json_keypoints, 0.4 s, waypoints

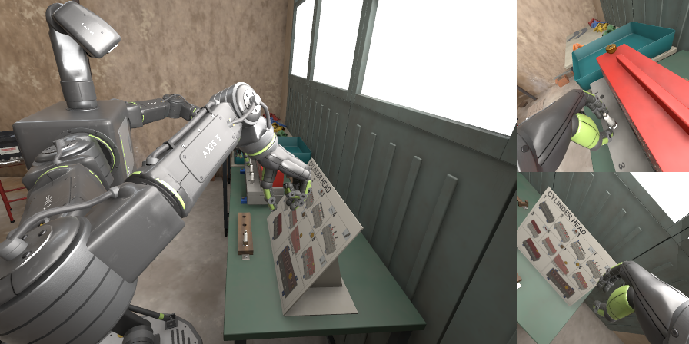R 411 -326 1136, -1 0 -100, 100 1 -1, 25, tips 15 27 124, 24 67 126, 6 67 125, -10 40 66, -21 39 60. L 574 413 927, 26 -7 -96, -26 -97 0, 28, tips 16 -26 124, 23 -69 125, 6 -69 125, -10 -40 66, -21 -39 60. Base. Camera 204 -732 1403, 32 86 -40, 94 -34 3
{"right": {"points": [411.7, -325.3, 1256.4, 388.7, -325.7, 1136.5, 433.4, -325.5, 1136.3], "thumb": [14.7, 27.0, 124.2], "index": [24.1, 66.8, 125.6], "middle": [6.1, 66.6, 125.4], "ring": [-9.9, 39.9, 65.9], "little": [-21.2, 38.8, 59.6]}, "left": {"points": [543.0, 420.6, 1042.9, 567.6, 389.7, 927.1, 580.1, 435.9, 927.3], "thumb": [15.6, -26.5, 123.8], "index": [23.5, -69.2, 125.1], "middle": [6.1, -69.5, 124.8], "ring": [-9.7, -40.1, 65.8], "little": [-21.5, -39.5, 59.6]}, "base": [0.0, 0.0, 0.000]}

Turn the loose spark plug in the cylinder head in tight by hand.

{"right": {"points": [413.1, -326.0, 1255.9, 390.0, -326.3, 1136.0, 434.9, -326.1, 1135.8], "thumb": [14.6, 27.1, 124.2], "index": [24.2, 67.1, 125.6], "middle": [6.1, 67.1, 125.5], "ring": [-10.0, 39.9, 65.7], "little": [-20.9, 38.8, 59.6]}, "left": {"points": [550.9, 435.7, 1042.5, 575.2, 403.3, 926.9, 588.0, 450.8, 926.8], "thumb": [15.5, -25.7, 123.9], "index": [23.5, -70.1, 125.1], "middle": [6.0, -69.9, 124.9], "ring": [-9.7, -40.2, 65.6], "little": [-21.1, -39.5, 59.0]}, "base": [0.0, -0.1, 0.000]}
